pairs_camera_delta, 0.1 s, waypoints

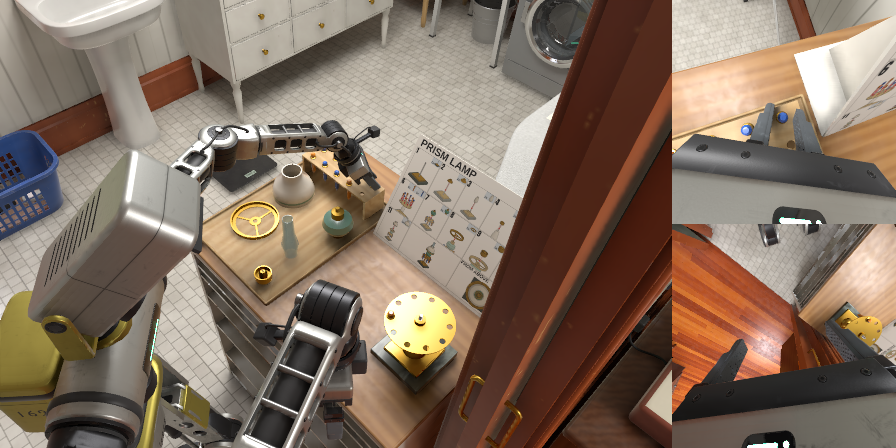R -5 238 792, 0 66 75, -5 -75 66, 110. L 102 -116 1502, 52 47 71, 22 73 -64, 28. Base. Camera 1151, 0 -66 -75

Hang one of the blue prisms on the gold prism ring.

R: position x=+0 y=+1 z=-1 | L: position x=+0 y=+2 z=+2 grip=-20 | base forward=+0 left=+0 turn_left=+0.0
